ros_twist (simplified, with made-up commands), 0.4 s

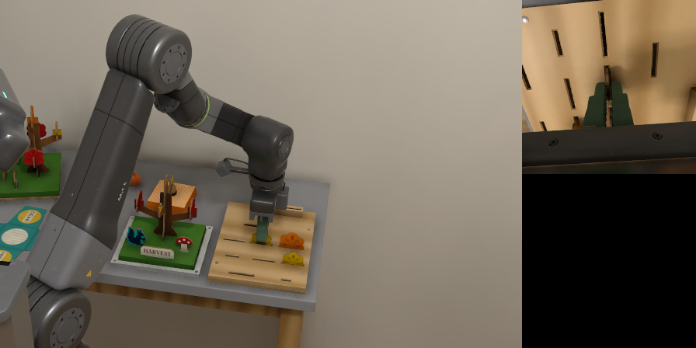R 487 -306 26, 0 0 -100, 100 -1 0, 6. Base. Camera -857 -395 1102, 82 6 -57, 12 -99 6

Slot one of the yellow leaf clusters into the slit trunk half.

twist: {linear: {x: 0.000, y: -0.001, z: 0.007}, angular: {x: 0.00, y: 0.00, z: 0.00}}
gripper: {position: 0.000}
cmd_vel: {linear: {x: 0.000, y: 0.000}, angular: {z: 0.000}}
